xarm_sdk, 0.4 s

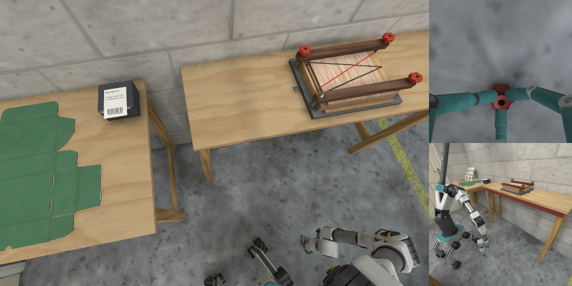R 60 -432 26, 0 0 -100, -98 -18 0, 13, tips 0 -11 198, 11 6 199, -13 8 199. Base. Head -34 69. Camera 494 -40 1444, 30 -20 -93, -56 -83 0
arm.set_servo_cartesian([60.3, -432.2, 25.6, -179.9, 0.0, -79.8])
arm.set_gripper_position(61)
arm.move_thumb(0.0, -10.6, 197.9)
arm.move_index(10.9, 6.3, 198.6)
arm.move_middle(-12.5, 8.0, 198.9)
base.move(0.0, 0.0, 0.0)
head.move(-34.3, 68.8)

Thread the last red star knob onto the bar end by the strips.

arm.set_servo_cartesian([59.0, -431.7, 26.0, -179.9, 0.0, -79.8])
arm.set_gripper_position(57)
arm.move_thumb(0.0, 7.3, 190.9)
arm.move_index(-12.8, -7.7, 187.5)
arm.move_middle(12.8, -7.4, 187.1)
